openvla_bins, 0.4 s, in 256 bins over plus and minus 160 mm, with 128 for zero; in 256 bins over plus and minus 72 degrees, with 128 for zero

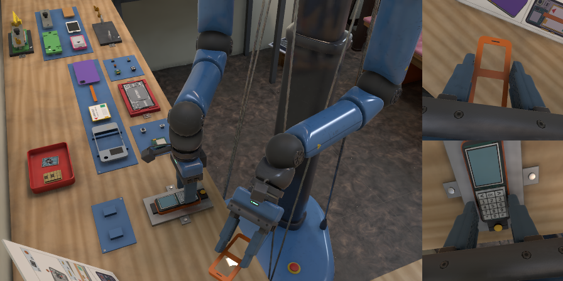R -62 125 1004, -4 77 64, -38 -60 70, 41. L 44 221 787, -45 89 -4, -81 -39 43, 47. Base. Camera 796, 1 -76 -66

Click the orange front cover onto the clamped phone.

116 85 137 121 117 140 112 108 109 158 128 137 135 101 128 128 128
